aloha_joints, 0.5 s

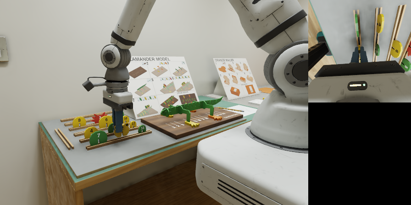R joints -30 32 120 -1 28 -58, 451 228 55, 0 0 -100, 100 -1 0, 4. Torso joints 546. Base. Camera -97 521 293, 76 -61 -24, -62 -78 2
[-0.529, 0.554, 2.092, -0.009, 0.494, -1.019, 0.04, 0.546, 0.000, 0.000, 0.000]

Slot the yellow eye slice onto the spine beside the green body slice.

[-0.491, 0.372, 2.080, -0.010, 0.694, -0.912, 0.00, 0.546, 0.000, 0.000, 0.000]
